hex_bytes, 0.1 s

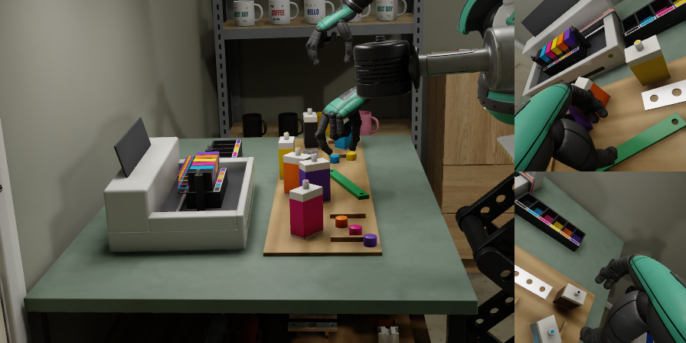R 179 284 1890, 1 100 0, -100 1 9, 63, tips 15 8 124, 23 86 126, 6 86 125, -10 40 66, -22 39 59. L 165 427 1561, 0 100 1, 97 0 25, 41, tips 15 -19 125, 24 -75 126, 6 -75 125, -10 -40 66, -21 -39 59. Base. Camera 528, -1 29 96, 100 4 0

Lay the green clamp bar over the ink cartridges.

80080080080080080058A8008008008008008008008008008008008008008008008098178AC80080080090B800800800800800800800800800800800800800800800800800800
